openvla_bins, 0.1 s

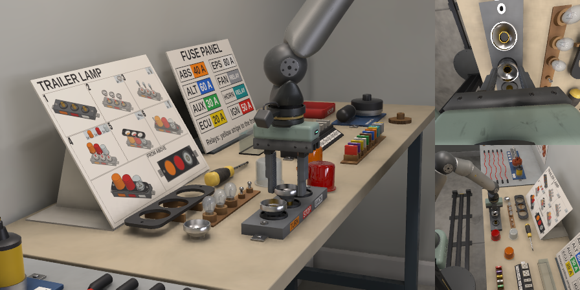R 127 77 1278, 4 97 23, -90 -7 43, 46. Camera 425, -4 -97 -23

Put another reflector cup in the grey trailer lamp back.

128 130 128 128 128 128 95
